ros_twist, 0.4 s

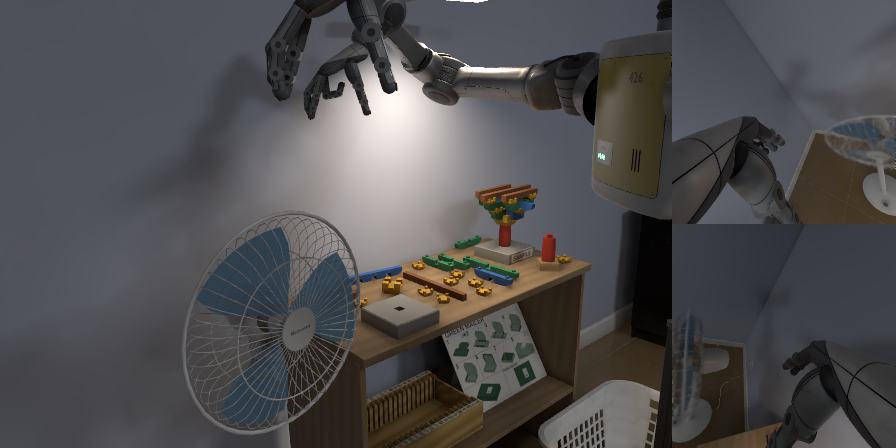R 607 -281 574, -1 3 -100, 100 1 -1, 104, tips 9 -10 133, 26 112 135, 7 113 135, -11 43 72. L 599 269 630, 0 0 -100, -100 0 0, 104, tips 9 10 133, 25 -112 135, 6 -113 135, -11 -113 131. Base. Camera 586 893 629, 3 -97 -26, -100 -2 -5

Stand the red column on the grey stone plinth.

right_twist: {linear: {x: -0.056, y: 0.147, z: -0.050}, angular: {x: 0.78, y: 0.20, z: 0.07}}
right_gripper: {position: 0.104}
right_thumb: {thumb_x: 0.000, thumb_y: 0.000, thumb_z: 0.000}
right_index: {index_x: 0.000, index_y: 0.000, index_z: 0.000}
right_middle: {middle_x: 0.000, middle_y: 0.000, middle_z: 0.000}
right_ring: {ring_x: 0.000, ring_y: 0.000, ring_z: 0.000}
left_twist: {linear: {x: 0.000, y: 0.000, z: 0.000}, angular: {x: 0.00, y: 0.00, z: 0.00}}
left_gripper: {position: 0.104}
left_thumb: {thumb_x: 0.000, thumb_y: 0.000, thumb_z: 0.000}
left_index: {index_x: 0.000, index_y: 0.000, index_z: 0.000}
left_middle: {middle_x: 0.000, middle_y: 0.000, middle_z: 0.000}
left_ring: {ring_x: 0.000, ring_y: 0.000, ring_z: 0.000}
cmd_vel: {linear: {x: 0.000, y: 0.000}, angular: {z: 0.000}}
